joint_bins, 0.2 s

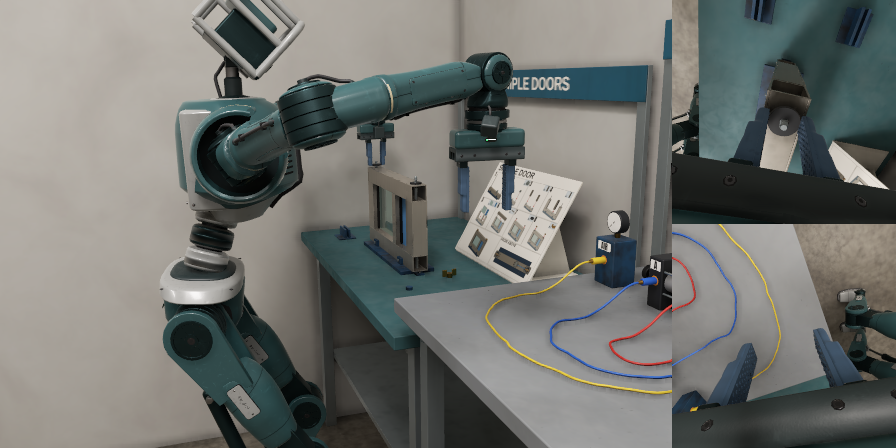R joints 125 64 -114 89 -75 98 -67, 460 -401 332, 0 0 -100, -100 0 0, 59. L joints 112 77 -105 61 -89 98 -96, 412 631 272, 0 0 -100, 98 18 0, 31. Torso joints 396. Base. Camera 152 -1419 546, 6 97 -22, 100 -7 -4

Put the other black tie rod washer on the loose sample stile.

128 128 128 128 128 128 128 136 126 129 128 129 129 125 129 51 128 128 128 128
